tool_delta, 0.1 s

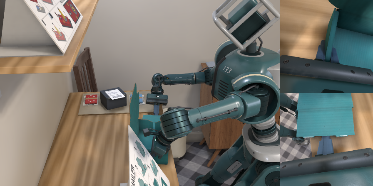R 69 873 1585, -7 72 -69, -99 -12 -2, 0. L 16 866 1206, -51 85 15, 12 -10 99, 9. Base. Camera 1670, -1 42 91, 100 2 0

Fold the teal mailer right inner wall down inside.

R519503508499502493500 L501500501499502500495 B500500500
